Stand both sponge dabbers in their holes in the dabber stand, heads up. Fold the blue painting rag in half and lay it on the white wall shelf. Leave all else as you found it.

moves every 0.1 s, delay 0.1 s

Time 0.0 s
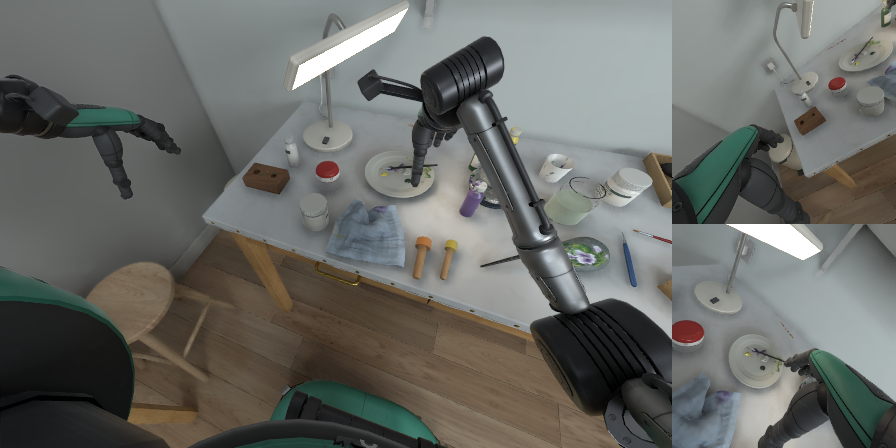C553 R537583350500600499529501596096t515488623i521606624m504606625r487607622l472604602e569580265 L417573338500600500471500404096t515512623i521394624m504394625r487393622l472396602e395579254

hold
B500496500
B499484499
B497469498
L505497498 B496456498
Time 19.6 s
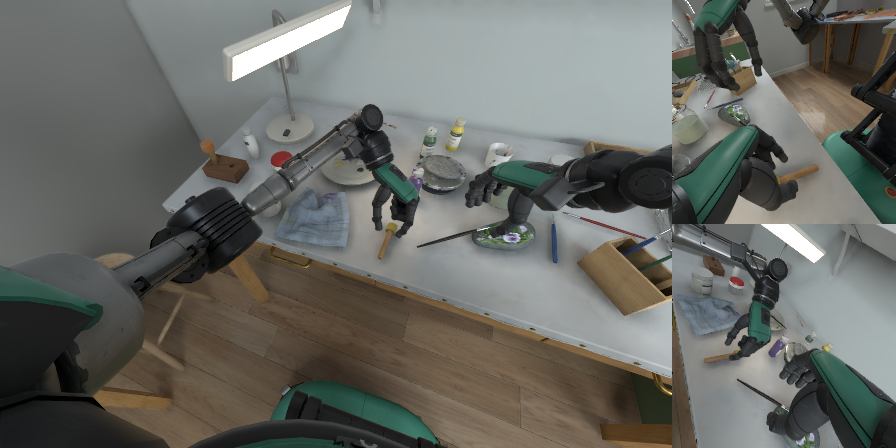C553 R561591321490599502472495596050t515514624i521579625m504579625r488580622l473582609e602585229 L525616334483591461408500539016t515475624i515431626m506457574r490460566l478461560e457573304

L499505501
L499505501e499496502
L499506500e498495503
L499505500e498497502
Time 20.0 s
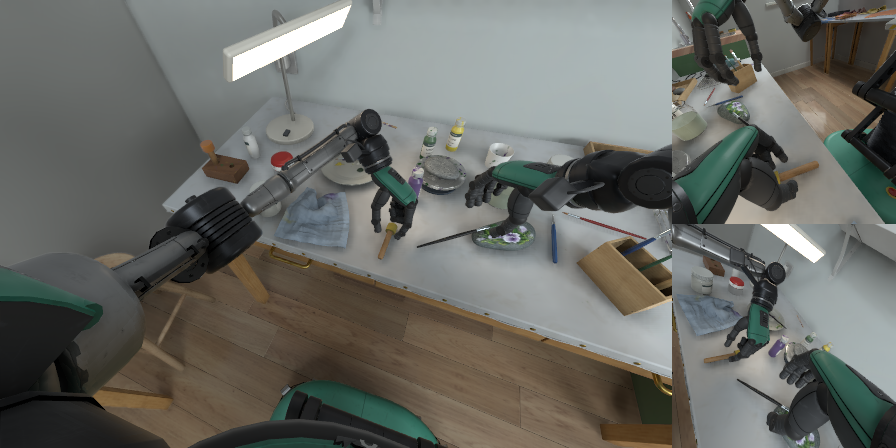C553 R561591321490599502472495596050t515514624i521579625m504579625r488580622l473582609e602585229 L524619334483591461408500539016t515475624i515431626m506457574r490460566l478461560e457572304

L500505500e500500501
L500505500
L501505500
L501506500
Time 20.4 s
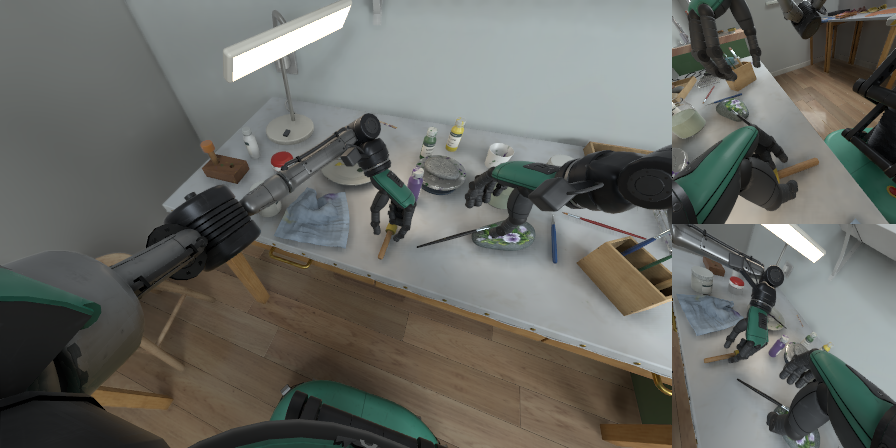C553 R561591321490599502472495596050t515514624i521579625m504579625r488580622l473582609e602585229 L524621334484591461408500539016t515475624i515431626m506457574r490460566l478461560e457572304

L500505500
L500505500
L500505500
L500506500
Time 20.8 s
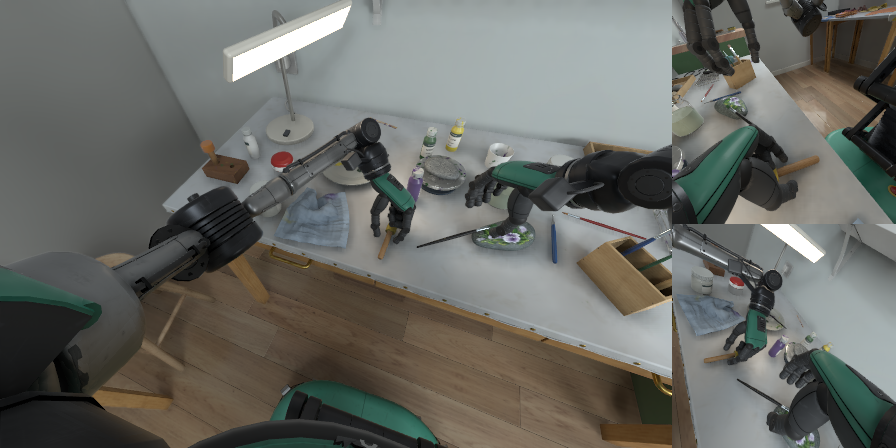C553 R561591321490599502472495596050t515514624i521579625m504579625r488580622l473582609e602585229 L525624334484591461408500539016t515475624i515431626m506457574r490460566l478461560e458573304

L500505500
L499499500
hold
hold
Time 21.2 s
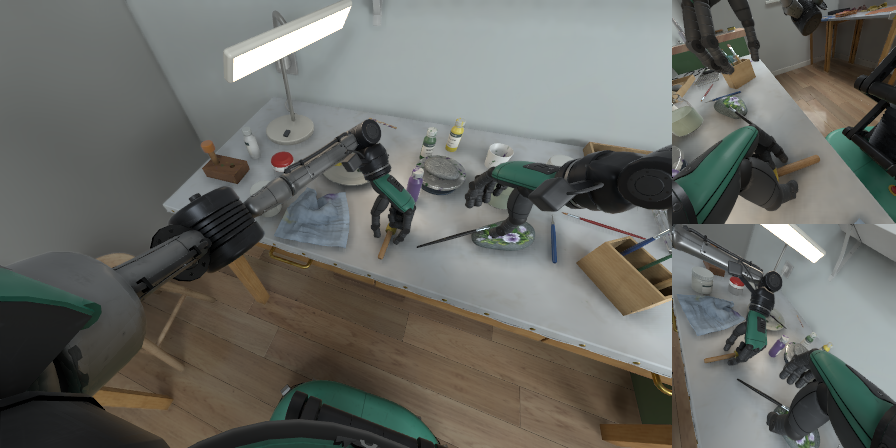C553 R561591321490599502472495596050t515514624i521579625m504579625r488580622l473582609e602585229 L525624335484591461408500539016t515475624i515431626m506457574r490460566l478461560e458573304

hold
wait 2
Lt500496500i500506499
Li500506500
Lt500496500i500506500
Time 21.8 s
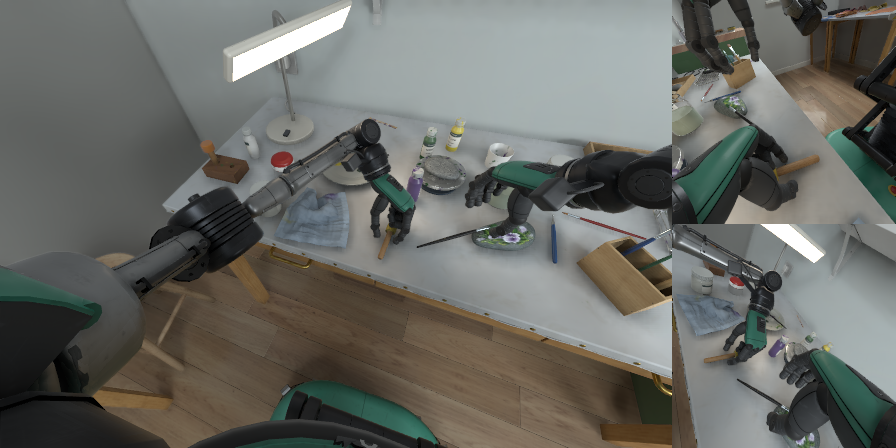C553 R561591321490599502472495596050t515514624i521579625m504579625r488580622l473582609e602585229 L525624334484591461408500539013t515474624i515434625m506457574r490460566l478461560e458573304

Lt500496500i500505500
Li501506500
Lt500497500i501506500
Lt500496500i501505500
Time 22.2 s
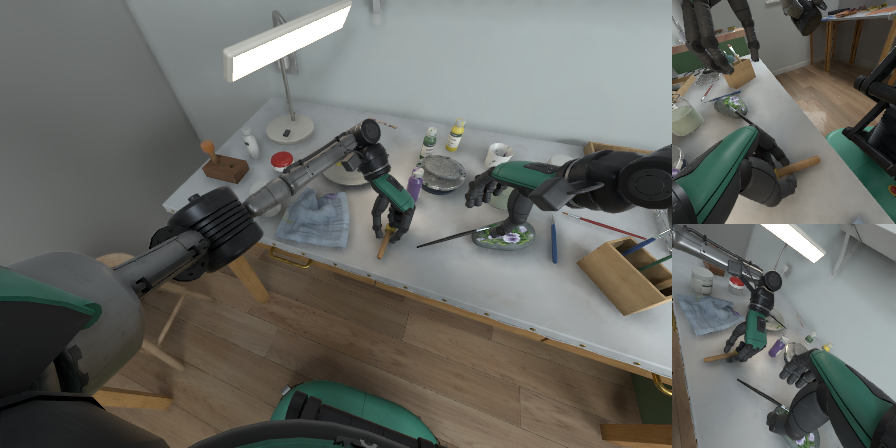C553 R561591321490599502472495596050t515514624i521579625m504579625r488580622l473582609e602585229 L525624335484591461408500539005t515469624i516441626m506457574r490460566l478461560e458573304

L500500499t500496500i501506500
Lt500500499i500503500
Lt500496499i500506498m500500499l501500499
Lt501491498i502509496m500500497r500500497l501500497
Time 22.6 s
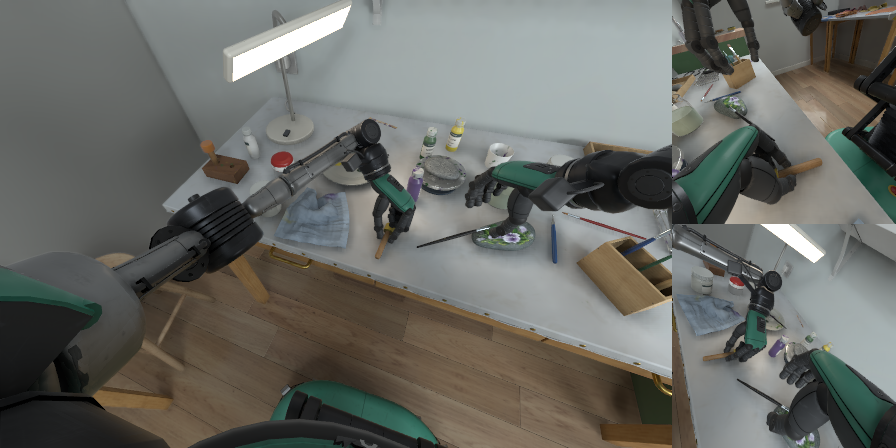C553 R561591321490599502472495596050t515514624i521579625m504579625r488580622l473582609e602585229 L525624334484591461408500539003t515468624i516444626m506457574r490460566l478461560e458573304

Lt501488497i502511495
L498497501i502510496m500500497r500500497
L495492501501500500500t501488496i501511496m500500497r500500497l501500498
L489484502504499499500m500500497l501500498
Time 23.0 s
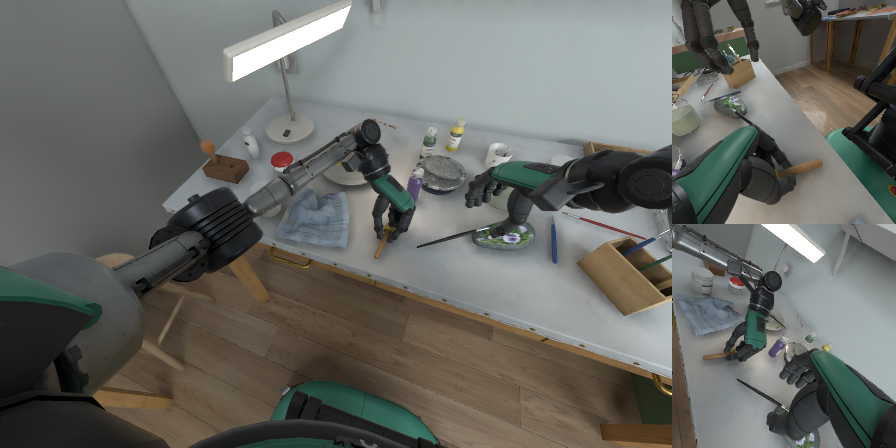C553 R561591321490599502472495596050t515514624i521579625m504579625r488580622l473582609e602585229 L524623335484591461408500539001t515467624i517445625m506457571r490460563l479461557e456573304

L481477503507498498500i502512496m500500497r500500497l500500498
L470472505511497497500m500500497r500500497l500500498
L461469506514497497500
L455469507516496496500m500500497r500499498l500499498
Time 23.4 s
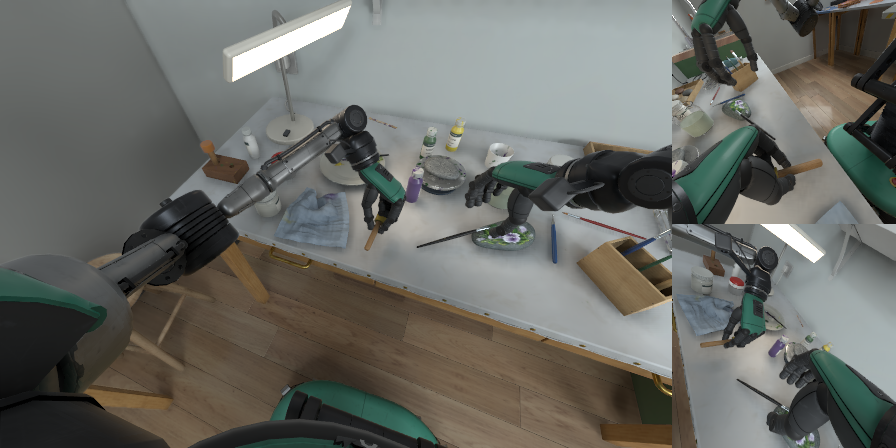C553 R561591321490599502472495596050t515514624i521579625m504579625r488580622l473582609e602585229 L515613337487595473407498536001t515467624i516445626m506456567r490460559l479461554e439574302

L453471509517496496500
L451474510517496496500t502489497m500500497r500499498l500499498
L450476511517496496500
L449478512517496496500
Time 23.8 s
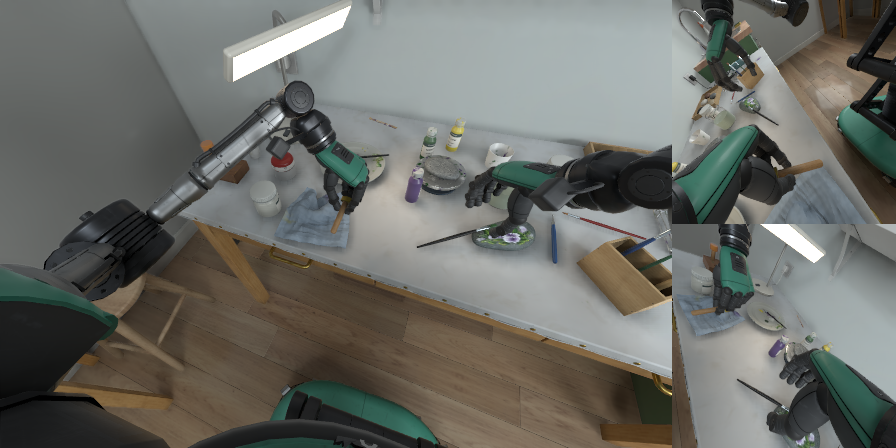C553 R561591321490599502472495596050t515514624i521579625m504579625r488580622l473582609e602585229 L496602341493600497405495529001t515467624i517445626m507456564r491459557l479460552e417571296

L449479513517496496500m500499499r499499499l500499499
L448481514517496496500e451477472
L448484515517496496500
L450486515517496496500r500498500
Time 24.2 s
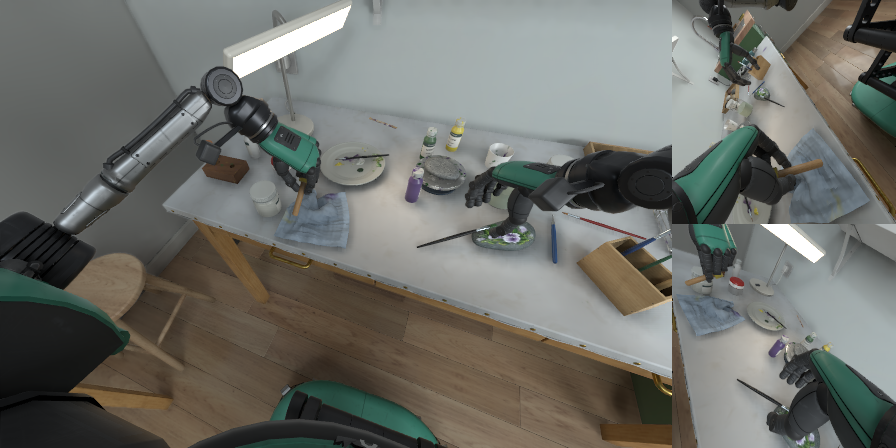C553 R561591321490599502472495596050t515514624i521579625m504579625r488580622l473582609e602585229 L474593348498598522403494522002t515467624i517445626m507455563r490459556l478459551e397562284

L452488516516496496500
L455490516515496496500
L458491517515496496500e481486471
L460494519515496497500e494515473
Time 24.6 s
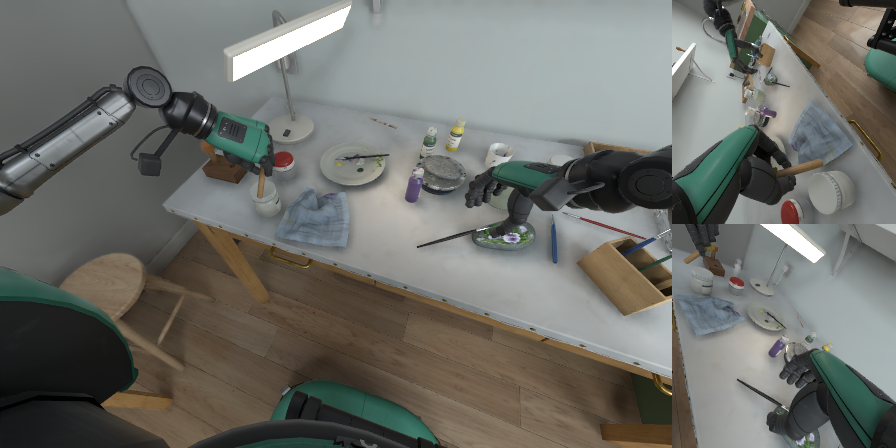C553 R561591321490599502472495596050t515514624i521579625m504579625r488580622l473582609e603585229 L455588355502590544401495515002t515467624i517445626m507455563r490457556l478458551e385551271

L457497521515496497500e502531475
L455499525516496497500
L455503528517495497500
L458509533518495496500
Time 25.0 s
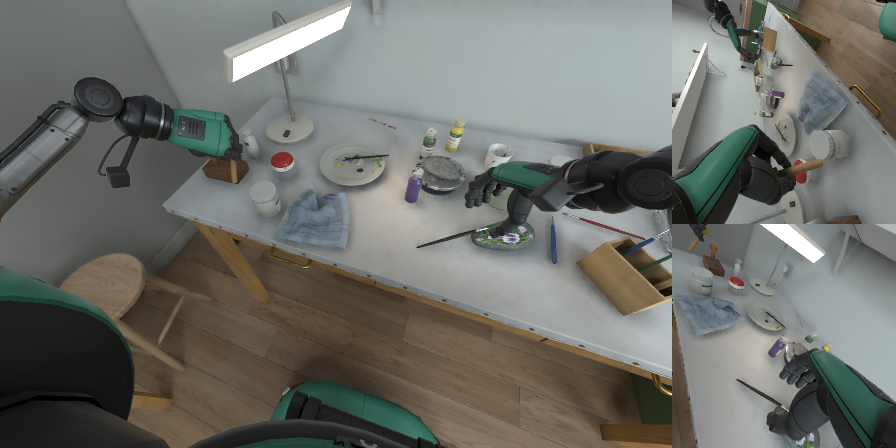C553 R561591321490599502472495596050t515514624i521579625m504579625r488580622l473582609e603585229 L438586365503578563400497509002t515467624i517445626m507455563r490457556l478458551e386564262

L464515536518495496500
L472521538517496496500
L481525538516496497500
L490526534514496497500
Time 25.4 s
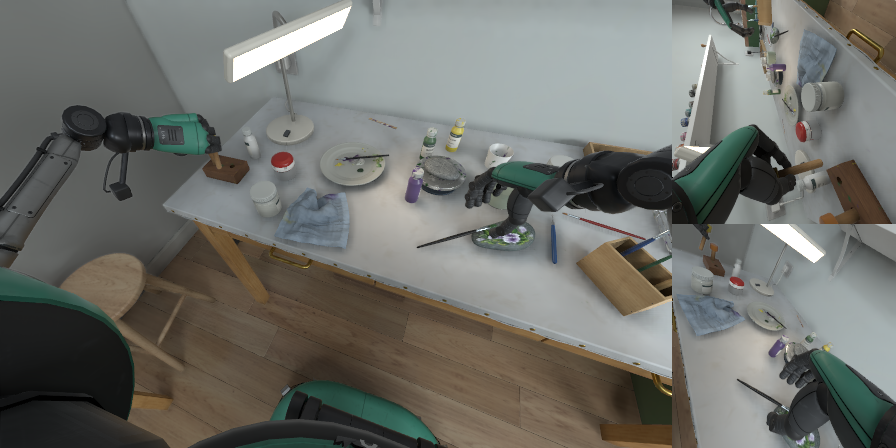C553 R561591321490599502472495596050t515514624i521579625m504579625r488580622l473582609e603585229 L423592380503560580400501502002t515467624i517445626m507455563r490457556l478458551e393574263

L498523527511497498500
L502518519508498499500
L504511512
L503506506502500499500
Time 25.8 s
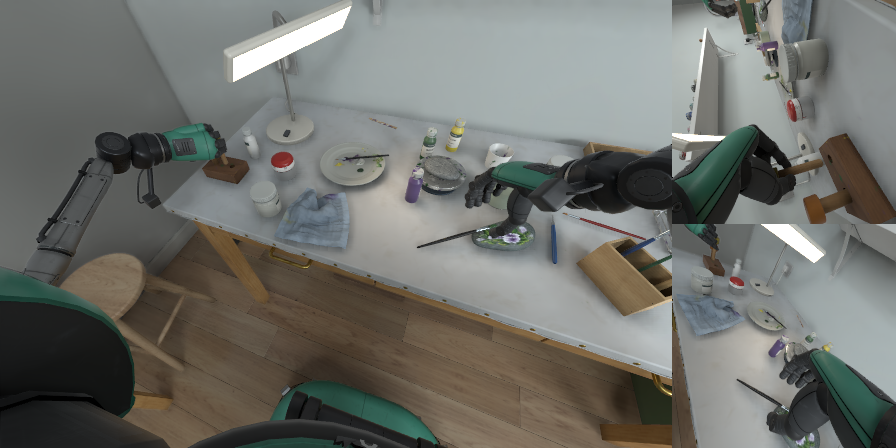C553 R561591321490599502472495596050t515514624i521579625m504579625r488580622l473582609e602585229 L421601390500548588400503499002t515467624i517445626m507455563r490457556l478458551e400580267

hold
L501501500500500500500
hold
hold
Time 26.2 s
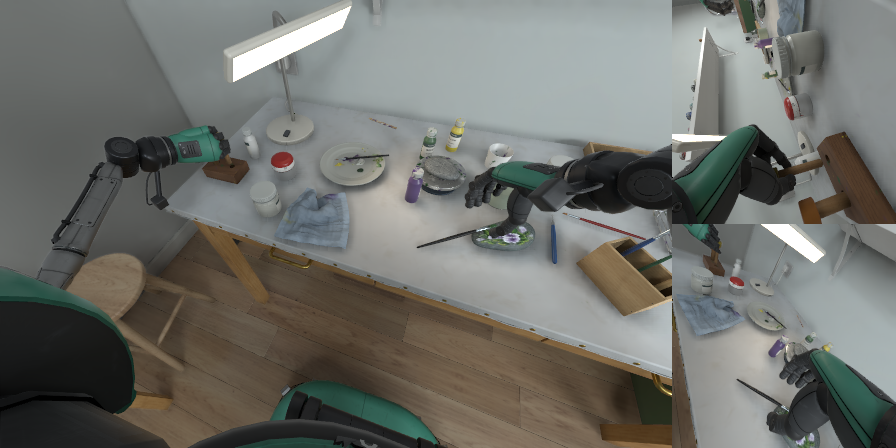C553 R561591321490599502472495596050t515514624i521579625m504579625r488580622l473582609e603585229 L422602391501547588400504499002t515467624i517445626m507455563r490457556l478458551e401581268

L500500500
L500503500
L501505500
L501506500
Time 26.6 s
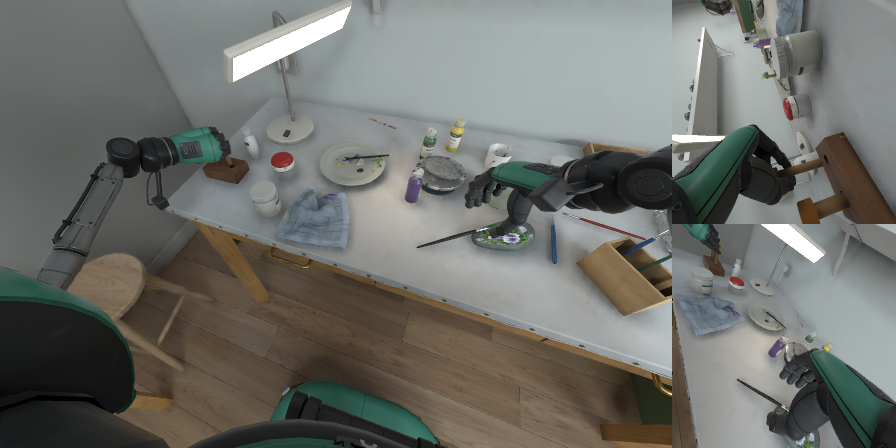C553 R561591321490599502472495596050t515514624i521579625m504579625r488580622l473582609e603585229 L422603391501548588400504499002t515467624i517445626m507455563r490457556l478458551e401581268

L501505500
L501505500
L500505500
L500506500
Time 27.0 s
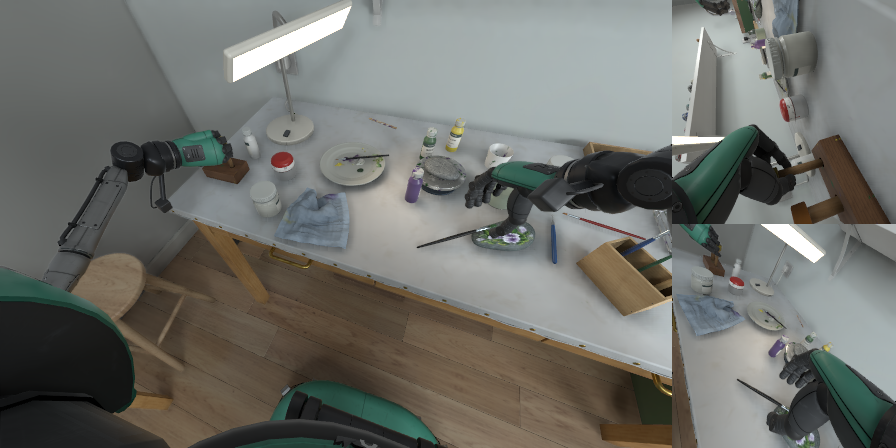C553 R561591321490599502472495596050t515514624i521579625m504579625r488580622l473582609e602585229 L422605392501548588400504499002t515467624i517445626m507455563r490457556l478458551e402582268

L500506500
L500505500
L500505499
L500505499
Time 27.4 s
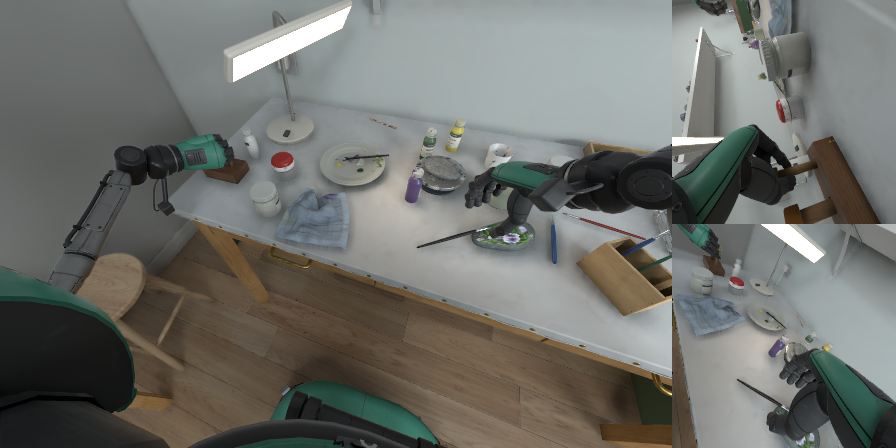C553 R561591321490599502472495596050t515514624i521579625m504579625r488580622l473582609e602585229 L422608391501547588400504499002t515467624i517445626m507455563r490457556l478458551e403583268

L500506500
L500506500
L500506500t503488497
L500505500
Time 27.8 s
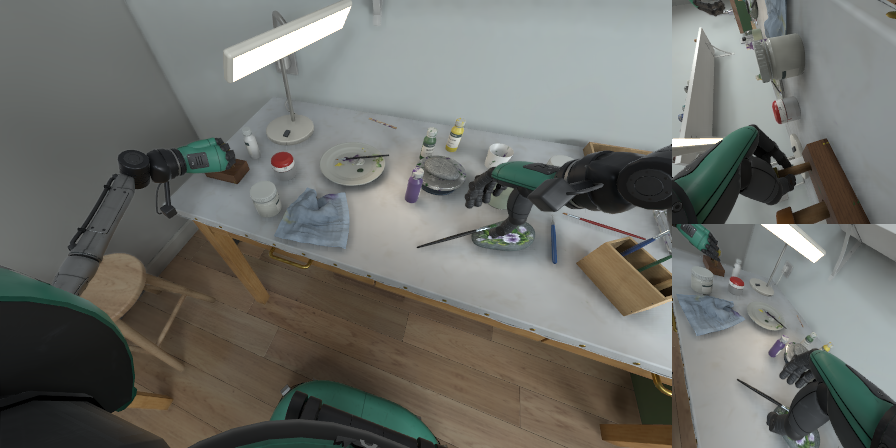C553 R561591321490599502472495596050t515514624i521579625m504579625r488580622l473582609e602585229 L422610391501548588400504499002t515467624i517445626m507455563r490457556l478458551e404584268

L500504500
hold
hold
Lt502491498i501509497
Lt500497499i500503499
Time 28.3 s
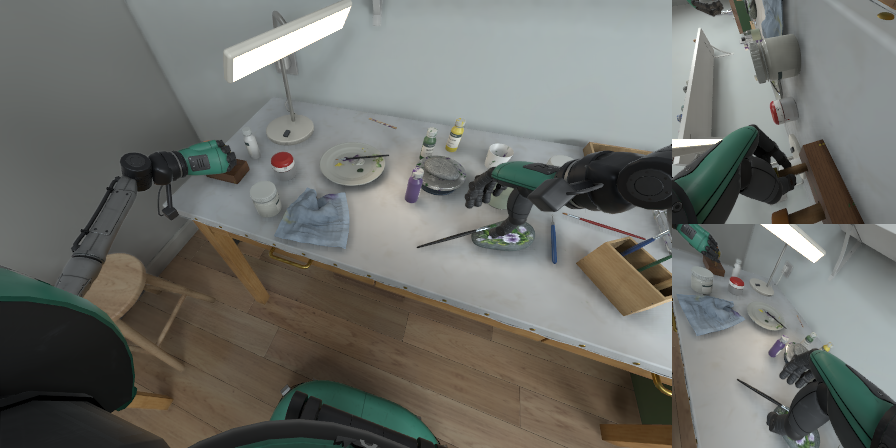C553 R561591321490599502472495596050t515514624i521579625m504579625r488580622l473582609e602585229 L422611392501547588400504499002t516467624i516445626m507455563r490457556l478458551e404584268

Lt500501500i500499500
Lt500501500i500499500
Lt501502500i500498500
Lt501502500i500498500
Lt501506500i500493500m500500502r500501501l500501501
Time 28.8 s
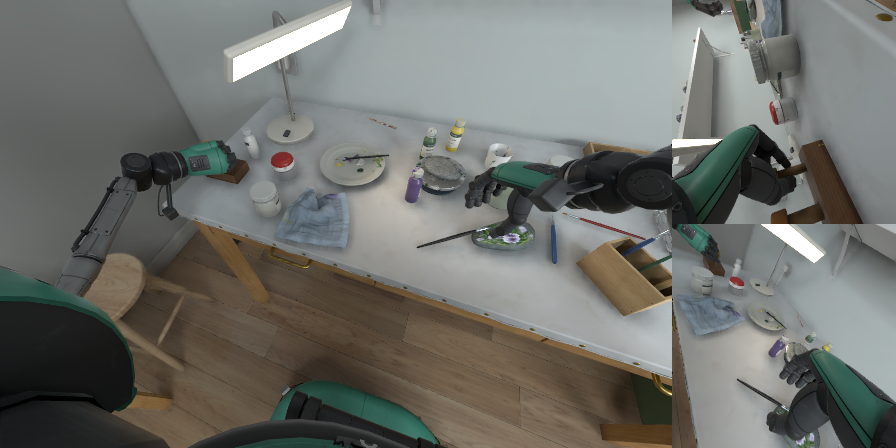C553 R561591321490599502472495596050t515514624i521579625m504579625r488580622l473582609e602585229 L422612391501548588400504499006t515469624i516443626m507455563r490457556l478458551e404584268

Lt500507500i499490500r500502504
Lt500504500m500501507l501502505
Lt499500500m500501504r500502504l501501504
Lm500503505r500501505l501502504
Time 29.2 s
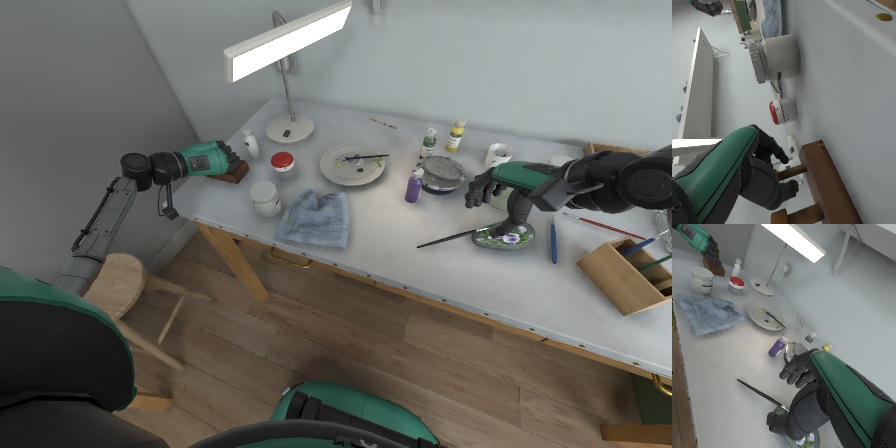C553 R561591321490599502472495596050t515514624i521579625m504579625r488580622l473582609e602585229 L422612391501548588400504499015t515475625i515433626m507456568r490459560l479460555e404584268

Lm500501504l500500504
L500499499r500499503l500500504
L500499497r500500502
L500498494m500499502r500500502
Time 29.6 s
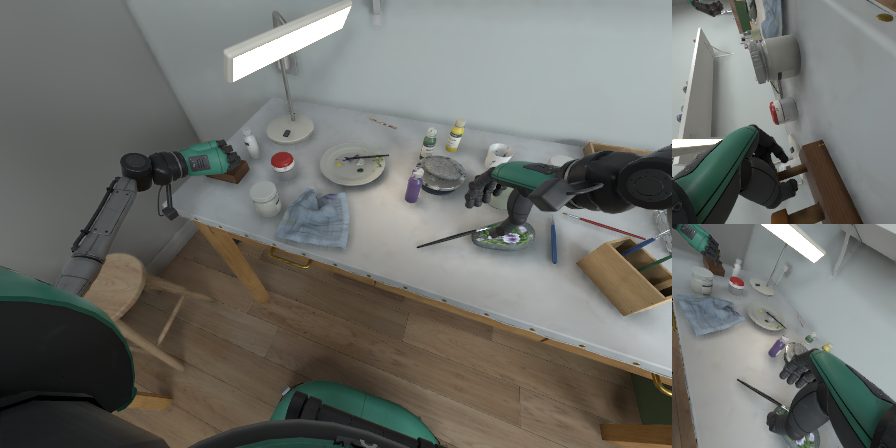C553 R561591321490599502472495596050t515514624i521579625m504579625r488580622l473582609e602585229 L422611391500548588400504499014t515474625i515432626m507458572r490459565l479461559e404584268

L500496489e492498489
L500493485499499499500
L500491483496497498500m499499501
L502489483493496497500
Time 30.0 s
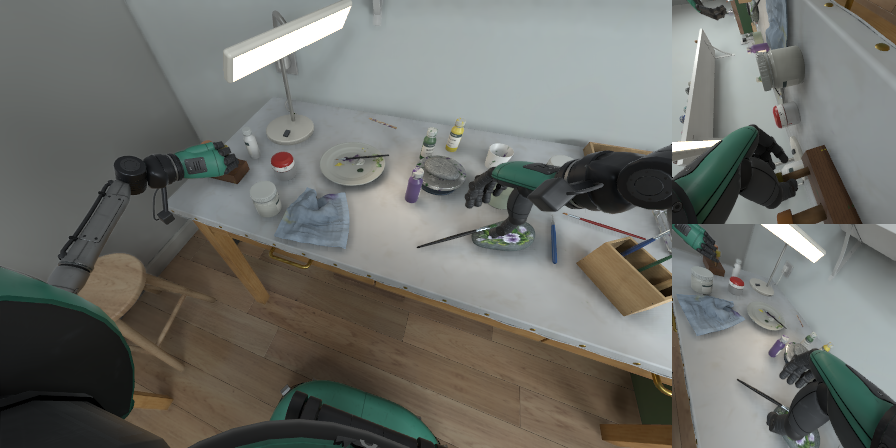C553 R561591321490599502472495596050t515514624i521579625m504579625r488580622l473582609e603585229 L422609386499550587400505497014t515474625i515432626m507457574r490460566l479461560e401583262

L504486483490494496500
L506485484487492494500
L509485485485491493500
L512485484484491493500
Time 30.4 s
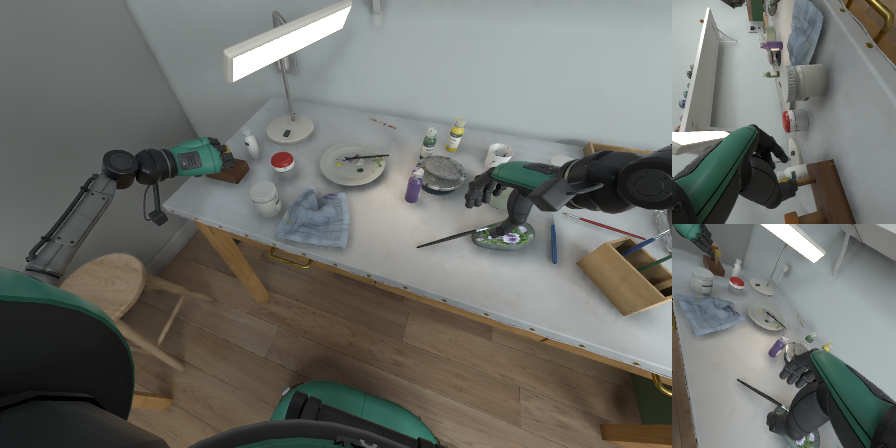C553 R561591321490599502472495596050t515514624i521579625m504579625r488580622l473582609e603585229 L425604379495564577402511485014t515474625i515432626m506456574r490460566l479461560e394577258

L515486483484491493500
L517488483484491493500
L519490483484490493500e489484501
L521492482484490493500e491486502
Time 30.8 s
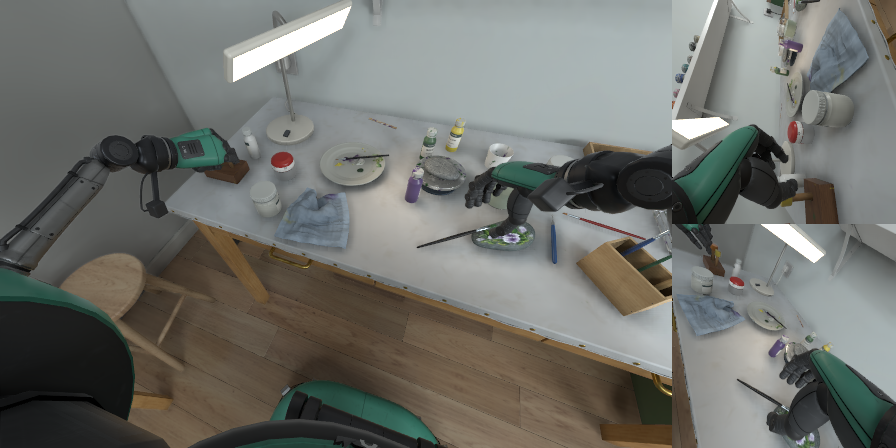C553 R561591321490599502472495596050t515514624i521579625m504579625r488580622l473582609e603585229 L432599371493579560406515470014t515474625i515432626m506456574r490460566l479461560e389570257

L524494481484490493500e494489504
L526496481484490493500
L528499482484491493500
L530502482484491492500
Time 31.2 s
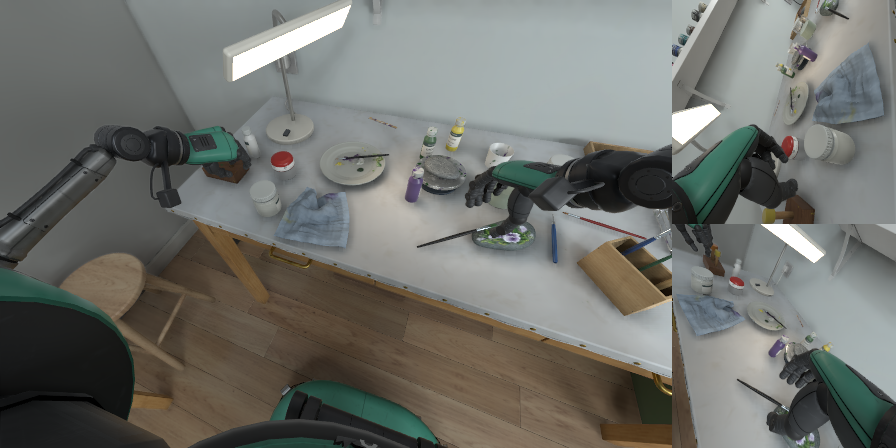C553 R561591321490599502472495596050t515514624i521579625m504579625r488580622l473582609e603585229 L442598363495591541413516454014t515474625i515432626m506456574r490460566l479461560e387566260

L533505483484490492500
L535509484484490493500
L535515486485491493500
L534522489485491493500
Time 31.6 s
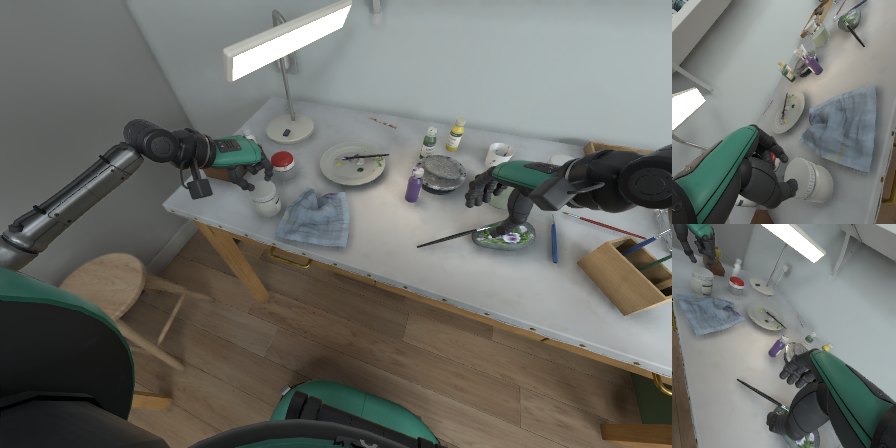C553 R561591321490599502472495596050t515514624i521579625m504579625r488580622l473582609e602585229 L456602356501598519422512439014t515474625i515432626m506456574r490460566l479461560e389567265

L531528494485491493500
L527530499487492494500
L520529502490494495500
L514524503493496496500
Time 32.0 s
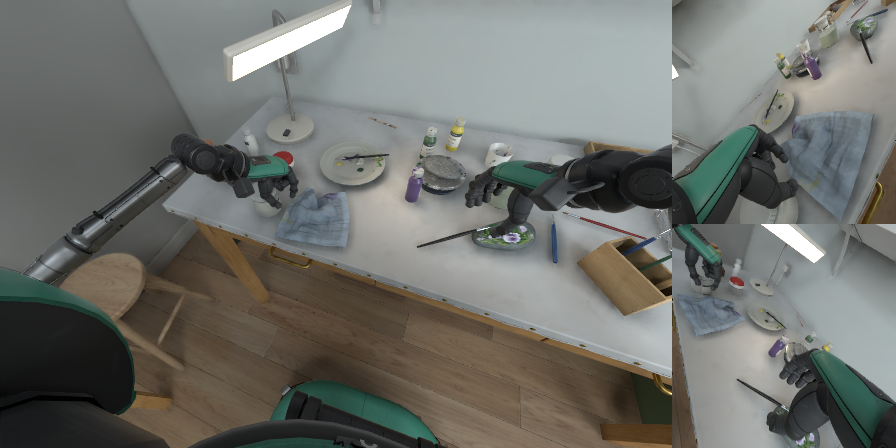C553 R561591321490599502472495596050t515514624i521579625m504579625r488580622l473582609e602585229 L468614354508600501430506429014t515474625i515432626m506456574r490460566l479461560e397575270

L507517503496497498500
L503510503
L501505502
hold
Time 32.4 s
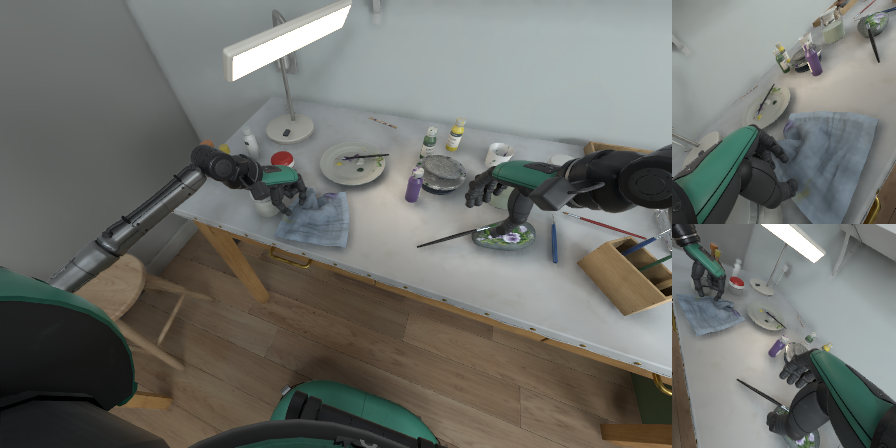C553 R561591321490599502472495596050t515514624i521579625m504579625r488580622l473582609e603585229 L470620355510599497432505427014t515474625i515432626m506456574r490460566l479461560e400578271

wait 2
Lt500501500i500499500m500500501
Lt500509501i500489501m500500511r500501505l500501501
Lt500523502i501479502m499491532r499499524l502503513
Lt500532500i502469499m498462547r496473550l499491538
